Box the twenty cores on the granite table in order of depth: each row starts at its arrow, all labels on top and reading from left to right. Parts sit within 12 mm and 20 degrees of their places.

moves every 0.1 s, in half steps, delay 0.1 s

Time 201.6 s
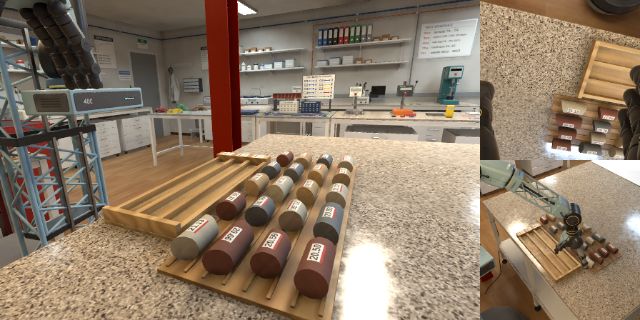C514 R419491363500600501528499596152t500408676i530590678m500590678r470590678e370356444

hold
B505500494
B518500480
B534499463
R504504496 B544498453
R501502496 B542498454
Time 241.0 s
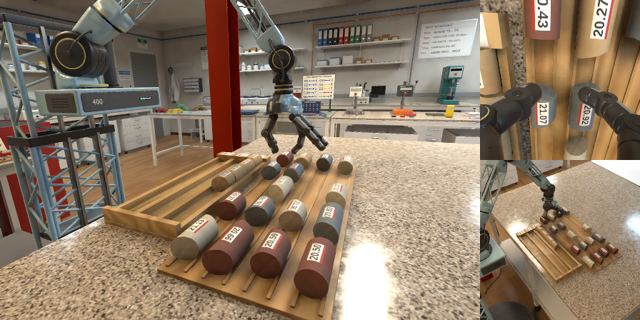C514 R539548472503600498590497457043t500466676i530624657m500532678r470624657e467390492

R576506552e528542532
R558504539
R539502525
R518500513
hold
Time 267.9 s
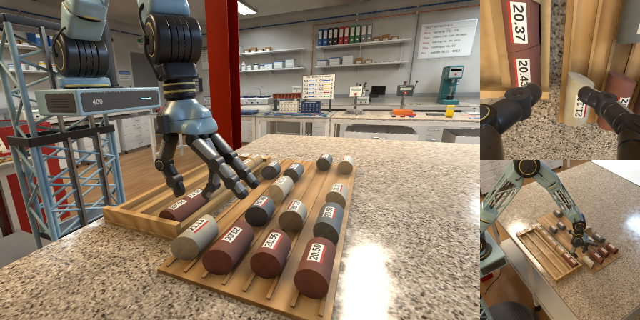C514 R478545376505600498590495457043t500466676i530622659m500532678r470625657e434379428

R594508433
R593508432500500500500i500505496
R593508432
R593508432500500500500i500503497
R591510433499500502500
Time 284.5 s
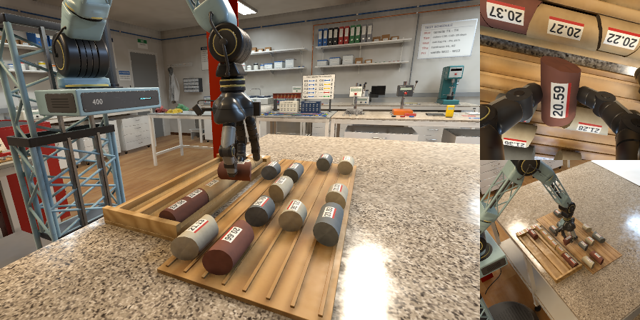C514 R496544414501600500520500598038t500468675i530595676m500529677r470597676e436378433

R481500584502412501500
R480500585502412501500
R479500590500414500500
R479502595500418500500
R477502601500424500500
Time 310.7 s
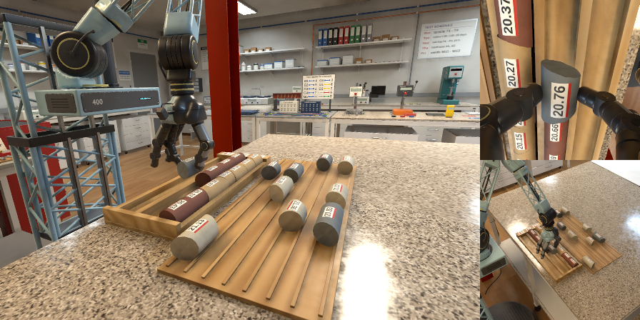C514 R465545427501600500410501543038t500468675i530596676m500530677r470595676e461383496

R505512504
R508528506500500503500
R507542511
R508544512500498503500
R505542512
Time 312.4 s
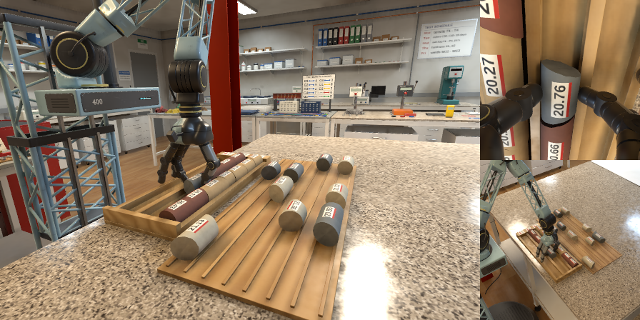C514 R467559431499600500409499542041t500467676i530596676m500532678r470595676e469393494

R519436484i500502499r500502499e471468528
R540436468500488500500t500499500i500514492m500501500r500515492e479476519
R563456451500468500500i500517491r500520489e497498497
R578478440500448500500i500516490r500520488e514514475
R576496439502432501500t500499501i500514490m500501501r500516488
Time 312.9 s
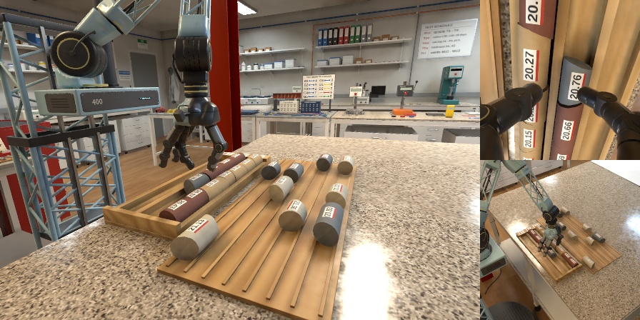C514 R475546426500600500406500533041t500467675i530606670m500531677r470606670e464387498

R571500445500422500500i500513490r500511491
R563502448500416500500i500509493
R559502453500414500500i500506496r500504497
R556504456500414500500
R555504457498412499500i500502499r500501499e503508450
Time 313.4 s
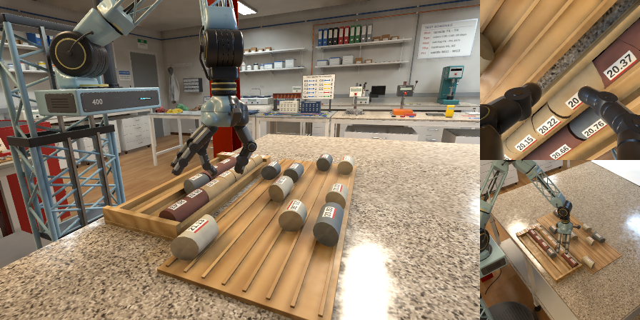C514 R492546412498600500406498465044t500466676i530623658m500533678r470623658e468391485

R552502460498412499500
R551502462500412500500
R551502459500412500500
R549504458500412500500
R549504461500412500500i500502498
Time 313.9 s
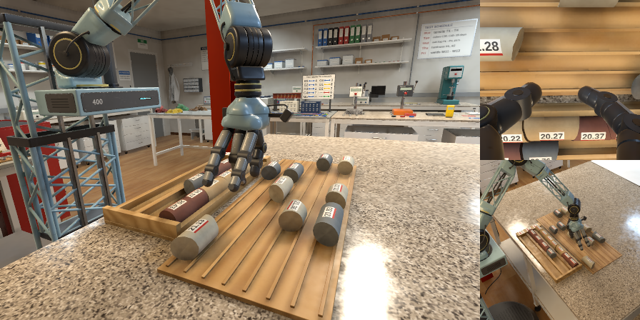C514 R506547401499600499459498409044t500466676i530623658m500532678r470624657e469394472

R549502461500412500500
R552502458500412500500e498516443
R553504456500414497500e498520443
R559506456501414498500
R562504453500416500500
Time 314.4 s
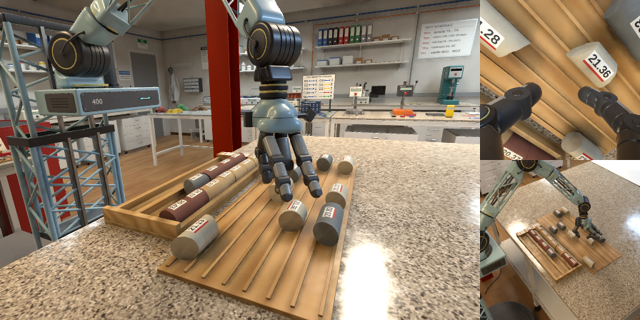C514 R519547391500600498537498407044t500466676i530623659m500532678r470624657e468398457

R567504447498420499500
R569504444500430497500
R571506442501444498500
R564504450498464499500
R548504465498482499500
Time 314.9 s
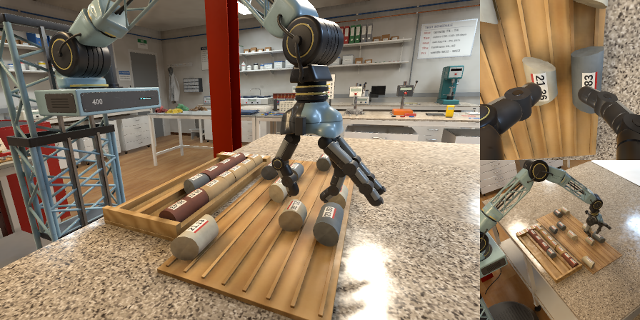C514 R537548377501600499586499450043t500466676i530623659m500532678r470624657e469409441

R527500481
R509500489
hold
hold
R500500503
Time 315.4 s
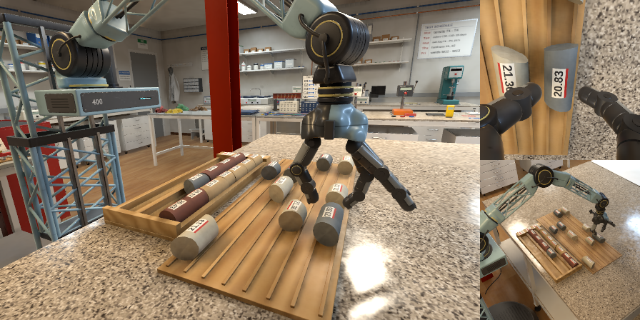C514 R543549372501600499590498457043t500466676i530623659m500532678r470624657e471415437

hold
R500502500t500499500m500501500
R500514500t500498500
R501528498
R501540498m500501500
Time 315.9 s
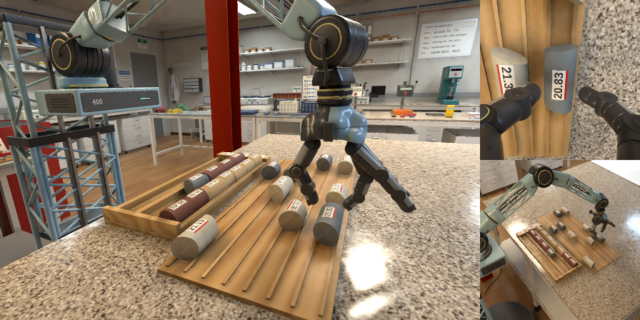C514 R544551372502600499590498456045t500465676i530623659m500533678r470624657e471416437

R500542500
R499534502
R499524502
R500512500
hold
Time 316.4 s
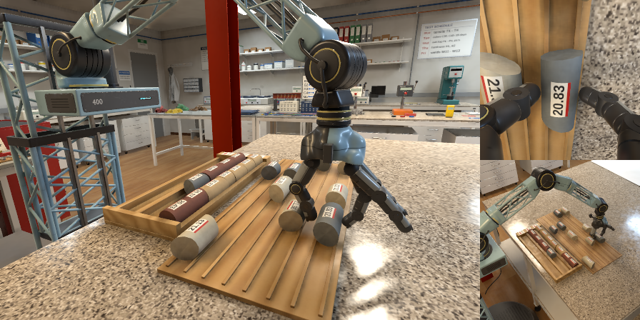C514 R544559372502600499590498456046t500464676i530623659m500534678r470624657e473421435

R500500500
hold
Rt500503500i500502498m500498500
Rt500506500m500494500
Rt500501500
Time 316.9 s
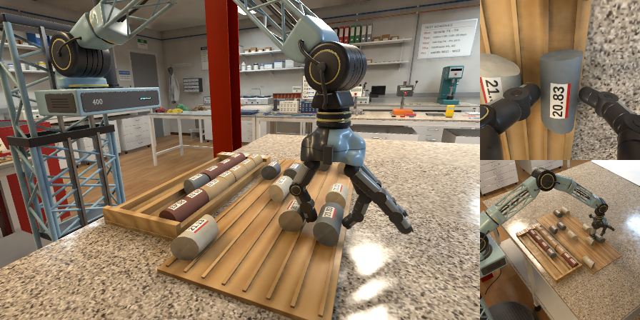C514 R544560372502600499590498456045t500465676i530622659m500533678r470624657e473422435

Rt500502499m500498499
Rt500511497i500501499m500484495r500497503
Rt500522493i500497502m500470488r500495505
R500498500t500529490i500493505m500460483r500493506
R500490500i500492506m500461483r500492506
R500480500t500528490i500495504m500460483r500492506
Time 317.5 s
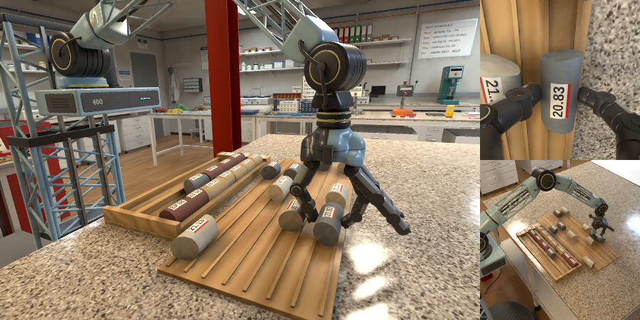C514 R544560372502600499590498456040t500467676i530616665m500530678r470621661e473422435

R499456502i500498501r500492506
R490438505r500492505
R466424515500506500500i500499500r500492505
R435430526502516501500i500495503r500492505e469416536
R415448535502538501500i500493504r500492505
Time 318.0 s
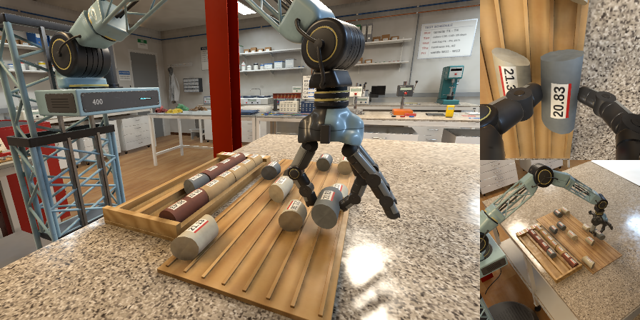C514 R541549373502600499589498455039t500468676i530609669m500530678r470608669e470413438

R408474540502560501500i500493504r500492505
R412492538502576501500
R418498535502584501500i500496502
R426500531502590501500
R431500531502592501500
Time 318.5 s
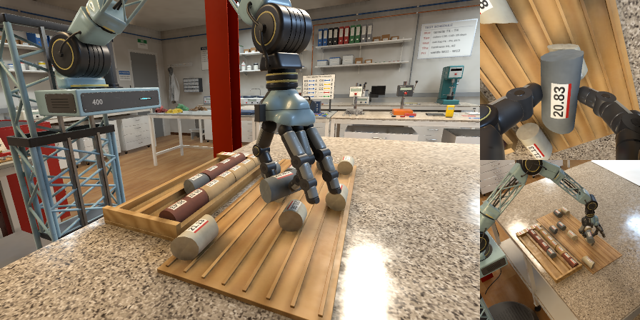C514 R519543382501600499554498416039t500468676i530601674m500530678r470599675e464396449

R434500528502594501500i500497501e508486552
R435500526500594500500
R438500526500592500500
R438500526502592501500i500497501
R440500525502592501500
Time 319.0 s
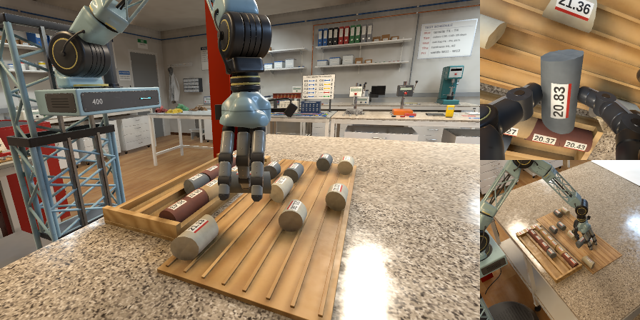C514 R503543389501600499474499403039t500468676i530597675m500530678r470598675e465391461

R441500526500594500500
R440500527500594500500
R435500526501592498500e506498539
R431502528501590498500
R430502530500590500500
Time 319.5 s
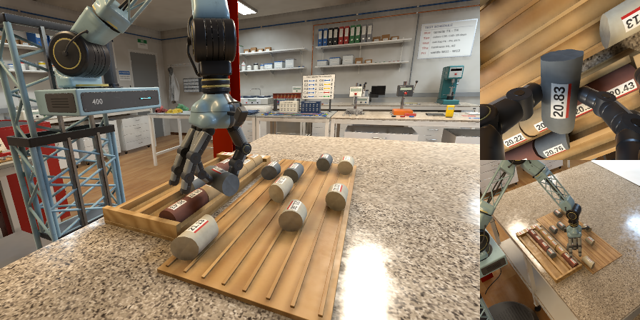C514 R487544396501600500411501455039t500468676i530595676m500530678r470598675e466390471

R425500533500588500500
R419500536500584500500
R412502538500570500500
R413502537500554500500e487486515
R430500530502532501500e488488508
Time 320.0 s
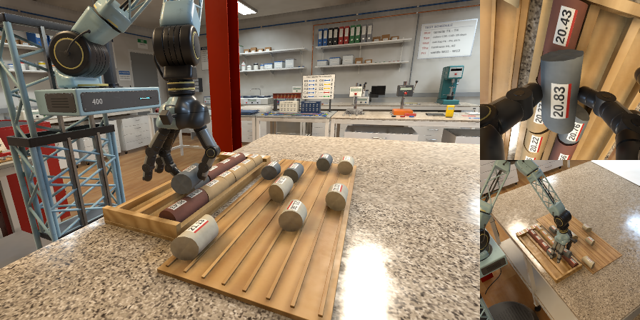C514 R467545404502600499404502529039t500468676i530595676m500530678r470598675e464387478

R453500521502514501500
R478498510
R492498503
hold
hold
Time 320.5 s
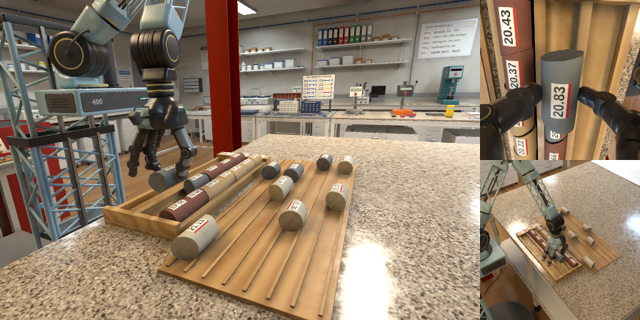C514 R456545409502600500410502543039t500468676i530595676m500530678r470598675e461384479

R502512501499500502500
R503528505
R507542511
R508544512
R507540511
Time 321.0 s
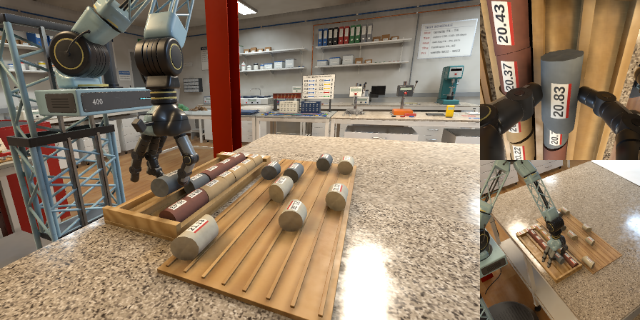C514 R457551410501600499410501543039t500468676i530595676m500530678r470598675e464388477

R507534511
R505526510
R502518507
hold
R499500502
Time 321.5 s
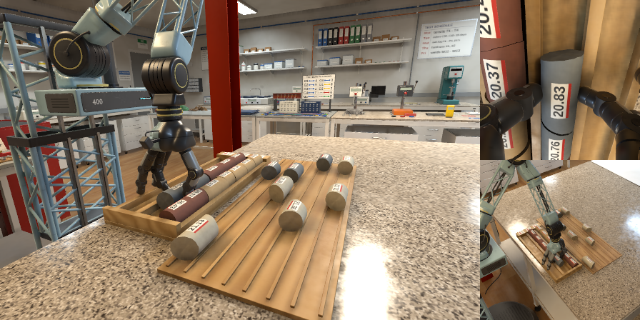C514 R459560412501600499410501543039t500468676i530595676m500530678r470598675e468393474

hold
hold
R500498500
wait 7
R500500500t500519494m500471490
Rt500506499m500491498
Rt500499500m500500501
Rm500501500
